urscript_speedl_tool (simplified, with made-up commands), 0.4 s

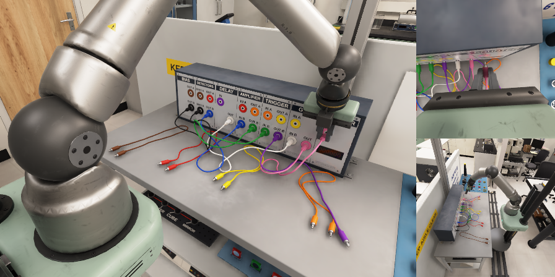R 314 343 572, 22 93 30, 81 0 -59, 11. Base. Camera 1306, 0 53 85, 100 -1 0

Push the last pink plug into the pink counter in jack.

speedl(in_tool([0.001, 0.001, 0.006, 0.00, 0.00, 0.00]), a=5)
rq_move(254)
set_base([0.000, 0.000, 0.000])
